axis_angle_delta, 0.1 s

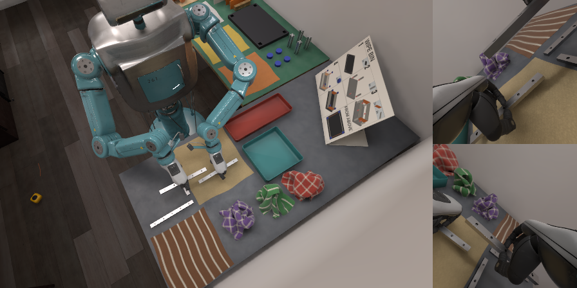R 585 -138 882, 0 0 -100, 100 -5 0, 3, tips 18 34 106, 18 60 108, 6 45 63. L 593 18 778, 0 0 -100, -100 2 0, 5, tips 17 -31 107, 18 -57 108, 6 -45 63. Base. Camera 912 -132 1781, -40 19 -90, 51 86 -5

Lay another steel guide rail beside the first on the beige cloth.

right position: 0.0 0.0 0.1; gripper: 0.0; thumb: 0.0 0.5 -0.2; index: 0.1 -0.5 -0.3; middle: 0.0 0.0 0.0
left position: 0.0 0.0 -1.0; rotation: -0.56 -0.82 -0.11 0.2; gripper: 0.0; thumb: 0.0 -0.2 -0.2; index: 0.2 0.7 -0.4; middle: 0.0 0.0 0.0
base: 0.0 0.0 0.0
